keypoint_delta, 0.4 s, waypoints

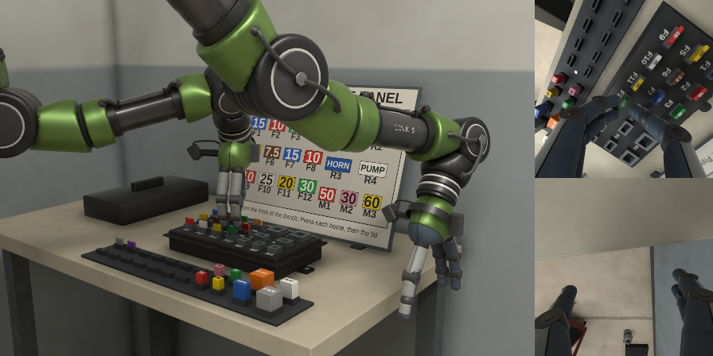R 239 371 844, 0 100 0, 66 0 75, 126, tips 0 -75 146, 12 74 147, -12 74 147. L -65 297 1015, -6 99 -12, 18 13 98, 11, tips 0 15 145, 12 -14 147, -12 -14 146. Base. Camera 376, 0 22 98, 100 1 0

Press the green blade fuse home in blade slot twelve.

R500500500500501500500500501 L494495488519500521495505520t500500500i500500500m500500500 B500500500
